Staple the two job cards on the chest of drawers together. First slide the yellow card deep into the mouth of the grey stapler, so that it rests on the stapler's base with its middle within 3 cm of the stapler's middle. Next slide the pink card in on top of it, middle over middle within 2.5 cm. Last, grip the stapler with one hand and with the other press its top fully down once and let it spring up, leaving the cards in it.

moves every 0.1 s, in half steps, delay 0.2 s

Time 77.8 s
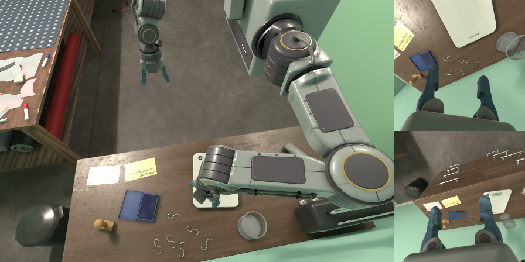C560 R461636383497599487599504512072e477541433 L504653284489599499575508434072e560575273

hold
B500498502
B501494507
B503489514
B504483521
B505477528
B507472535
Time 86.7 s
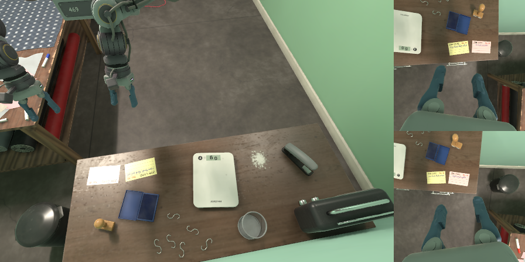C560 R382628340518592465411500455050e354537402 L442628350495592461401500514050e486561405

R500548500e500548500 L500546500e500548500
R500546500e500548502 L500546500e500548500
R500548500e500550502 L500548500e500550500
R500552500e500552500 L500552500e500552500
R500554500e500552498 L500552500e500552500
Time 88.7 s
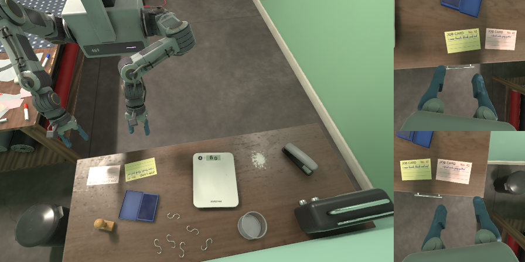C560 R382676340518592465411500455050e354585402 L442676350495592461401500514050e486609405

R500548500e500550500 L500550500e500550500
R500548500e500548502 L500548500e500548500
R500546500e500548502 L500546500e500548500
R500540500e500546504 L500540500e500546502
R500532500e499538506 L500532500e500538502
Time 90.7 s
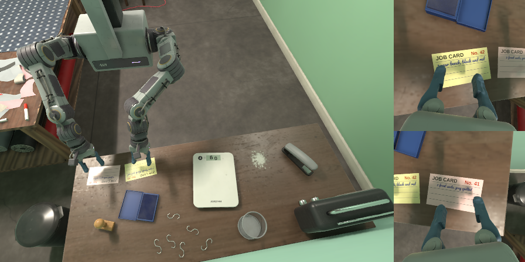C560 R392700321521588457410500455050e360615393 L439702326493587451401500513050e475634399

R520536460 L496536476
R513534475496500498500 L499528488
R507530487 L499516494
R503522492 L500518498
R500518500
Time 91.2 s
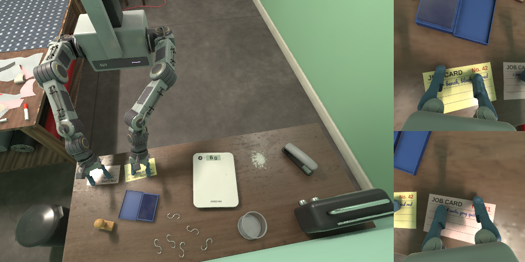C560 R397707311523585453411500455050e365631388 L439708317493585447401500514050e466641396

R500518502
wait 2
R499516506502502502500 L499516506
R497514512502506502500 L499514512502496500500
R494512523500512500500 L500512524502488500500
R488512539500520500500 L500510540502482500500
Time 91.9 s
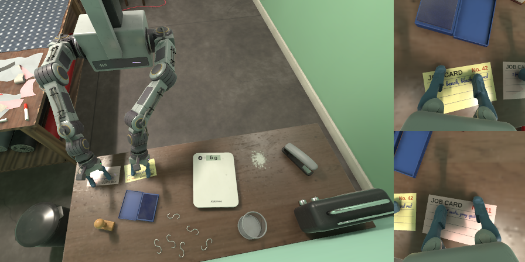C560 R398708310523585452410500456050e365632388 L439708317493584447401500513050e466642396

R484512555502526500500 L498510556502476500500
R484512563504528502500 L498510564504472500500e520496502
R481512564504530502500 L498510564504468500500e514502501
R481512564504532502500 L498510564504468500500
R482512562504530502500 L498510562502470500500
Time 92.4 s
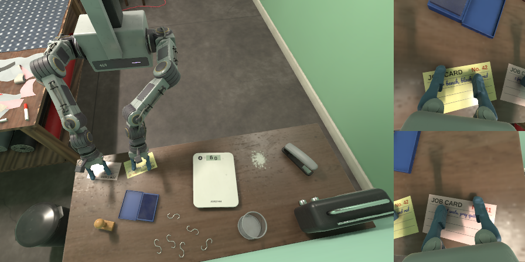C560 R395707317516584448404500471050e366625390 L438708325502584446400500497050e470640397

R484510557502528500500 L498508558502474500500
R487504545502520502500 L500502544502480500500
R493496531504514500500 L499494530504486500500
R496486518 L500486516
R498480504 L499478506
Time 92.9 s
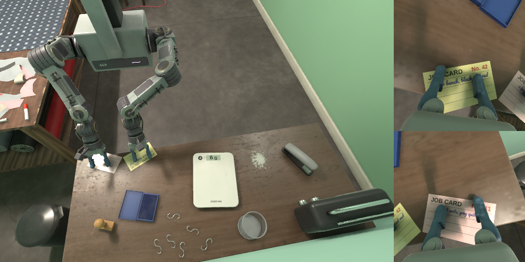C560 R392707329504584446400500491050e367617394 L438708337512585448403500477050e471639397

R500482500 L500482500
hold
hold
hold
hold
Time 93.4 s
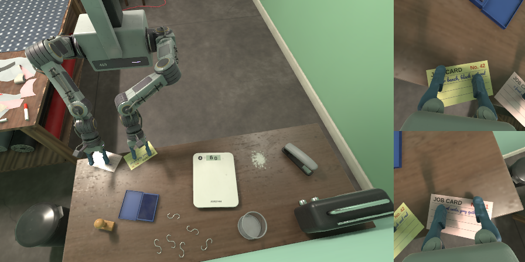C560 R392704330504585447400500493050e367615395 L438705337513585449403500475050e471637398

R495498506501500492480 L501498508497500508480
R488498515502500482500 L506496517494500518500
R477494526502502464500 L513494531490498535500
R470490537503502448500 L518490544489498551500
R463486547506502436500 L519488554486496563500
R461484552507502430500 L522484561485496569500
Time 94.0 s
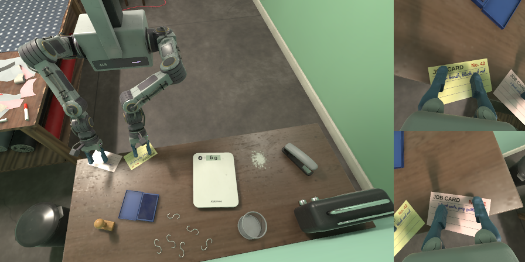C560 R389704332515584448401514493042e355612395 L439704341502584446404486475035e485637401

R458482554505502428500 L522482563483496571500e642556607
R460482554505502426500 L524482563483498571500
R461484548505502426500 L522484559483498571500
R466490543505502426500 L521488550483498573500
R473498531505502426500 L518496538483496573500
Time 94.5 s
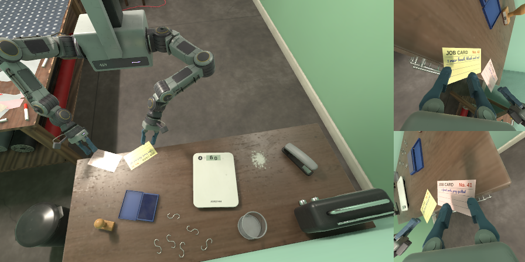C560 R381700344555568451422562497030e321617399 L444700354464568436425438477030e514648424

R478506522505504426500 L517504526481496572500
R481512512505504428500 L514510518481496570500
R481516508505502430500 L515512512481496566500
R483514506502502442500 L513512509484496557500
R485512507503502454500 L511512509485496545500
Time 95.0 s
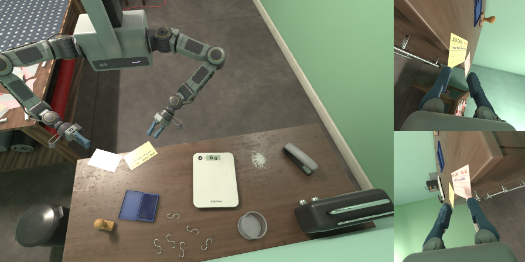C560 R376700349580535452461592502030e306634403 L447700361440536429464408485030e521657439

R491508505501502472500 L507508507491498527500
L504504502495500514500
L500502500497500506500
R500500500500500498500
hold
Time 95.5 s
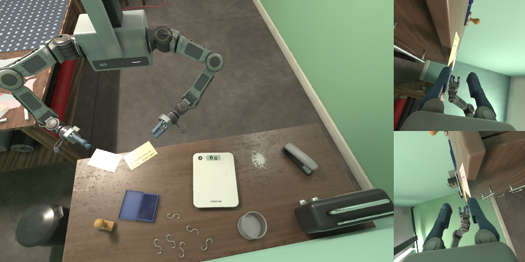C560 R373702351587510451491600504030e304650403 L449702363434510425493401493030e520664441

hold
hold
R502508498 L500506498
R504516496 L496514496
R511526493 L493526491
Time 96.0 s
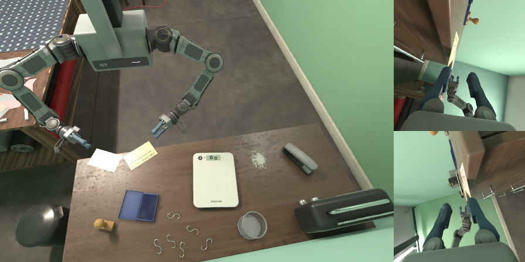C560 R373702351587509451492600505030e304650403 L449702363434509425494400493030e520665440

R517532490 L487532485
R528532483 L480530476
R534524479 L475524469
R538514478 L473514467500498500500e477524474
R534506479 L473506469
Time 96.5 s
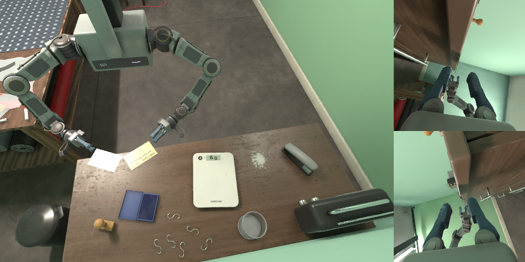C560 R378708348587509451492600504030e309656399 L445708359434509425494400493030e516669435

R528502485 L480502478
R517502492500500500470 L487500485500500500470
R509500495 L495500493
L496500498
hold
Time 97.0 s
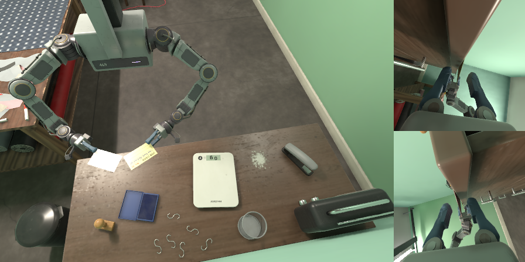C560 R384709345587509451492600504028e313658396 L441709354434509425494400493026e513672431

hold
hold
hold
hold
hold
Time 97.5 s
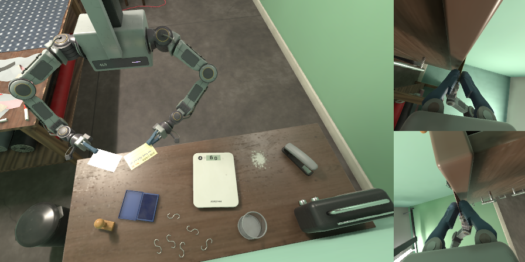C560 R384709345587509451492600504000e313658396 L441709354434509425494400493000e513672431

hold
hold
R500494500 L500494500
R500482502 L500484500
R497464506502498504500 L504468498502502496500
R491446511503496508500 L511454495505504494500
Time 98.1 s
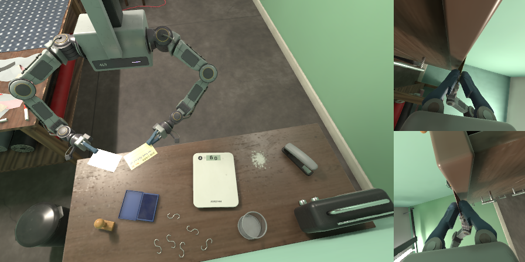C560 R384709345587509451492600504000e313658396 L441709354434509425494400493000e513672431

R484430520506490517500 L521440488507510489500
R477418532508486525500 L530430483512514483500
R470408541511480535500e453372566 L540422478517520476500
R467404547514478542500 L549418477519524470500
R467406547516476544500 L553416475522528466500
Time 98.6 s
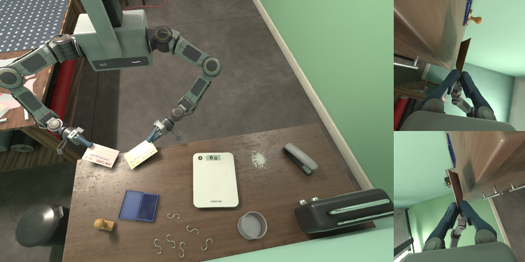C560 R381697348588518455483598507000e307642400 L444699352432515429488401490000e517663433

R470410543517474546500 L551416477524528464500
R472416535517474548500 L544422480526528464500
R473422529517474548500 L538426484526528464500
R475432524516478544500 L531432487526528464500
R480442520514482538500 L527434489526528464500
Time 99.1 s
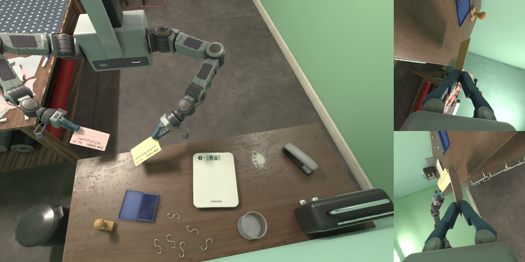C560 R374676358583550475451587510000e303615417 L455681348426543448462410480000e519645432

R489462513510488525500 L523442490521526468500
R493478507505492515500 L519452494519520474500
L511468495512514483500
L504482496
L500494498502504496500
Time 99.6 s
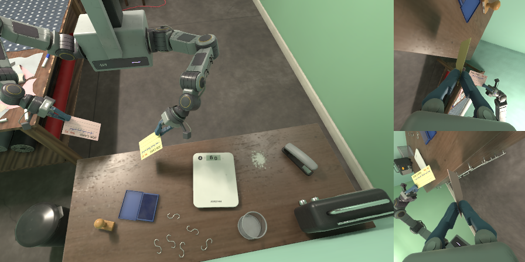C560 R371665362570570490430571510000e311602423 L461667345432567472437426475000e509628421

hold
L500500500
hold
hold
B501502501
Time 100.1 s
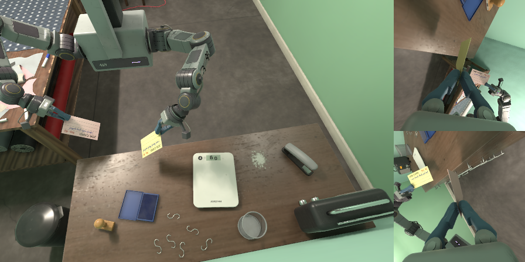C560 R370665362570571490430571509000e311602423 L462665345434571476434429476000e505625419

B504506504
B509512508
B514519512
B518526516
B521532520
B525538524
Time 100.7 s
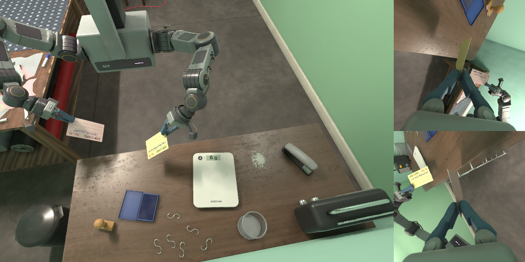C560 R380665357570571492429570507000e321602415 L472665343434571474434429474000e515625418

B528543527
B531547530
B534550532
B536554534
B537557535
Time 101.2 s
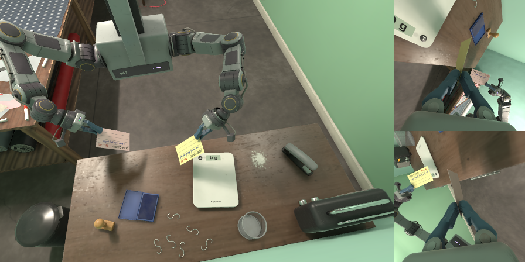C560 R411665345570571498429570501000e345602399 L503665339437571469437429468000e538625417

B538558537
B539559537
B539559537
B538559537
B537557537
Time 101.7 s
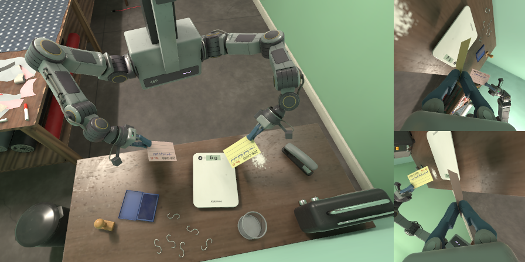C560 R466665330570571509430570491000e397602371 L558665338442571459442429459000e585625421

B536555535
B535552533
B533549530
B529544528
B526539525
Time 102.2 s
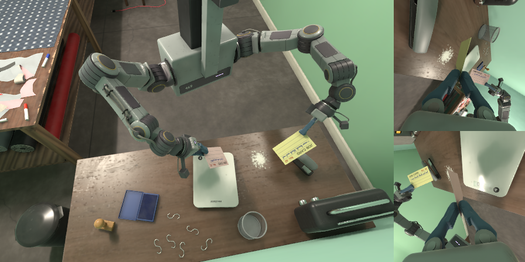C560 R511665324568571517431570482000e434602358 L602665343447571453448429452000e614625428

B523533521
B519528517
B515522514
R498500502 B510515510
B506508506
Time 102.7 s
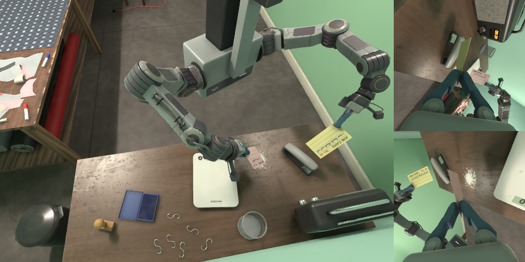C560 R548665323566571524433571476000e468602350 L636665351452571448452429448000e642625437

hold
hold
hold
hold
hold
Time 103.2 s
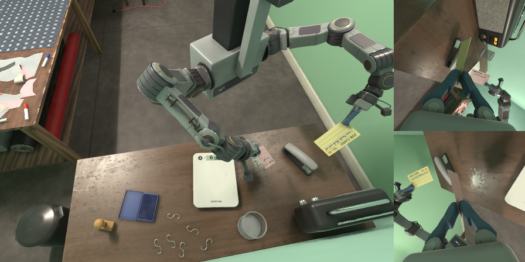C560 R553665324566571524434570475000e472602349 L641665352453571447453429447000e644625438

R511510495502496496500 L501508506496500504500
R523520490505488490500 L503520514489502507500
R544538482510480483500 L505538527479504512500
R559550476513472475500 L508552537470504517500
R559552476513472475500 L508560545464504522500
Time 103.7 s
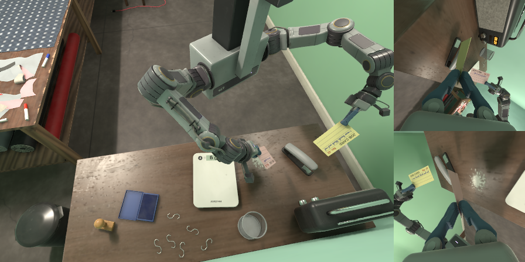C560 R554666323567569527436572474000e473603347 L641666353452569446454427449000e645626440

R548544479510478477500 L509562547461504524500
R529528487506486484500 L508554543466504521500
R515516493 L507542535474504515500
L504526521485502509500
R502502498
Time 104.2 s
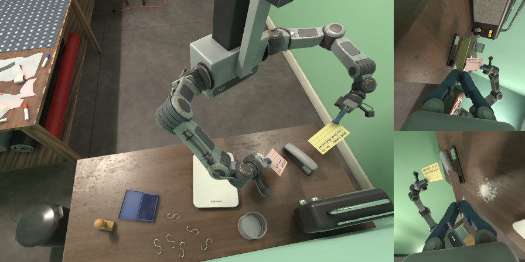C560 R566676318570555546454584470000e484619332 L643679363440543432466410473000e650644458

hold
hold
hold
L500508496498500502500
L499518490495500506500
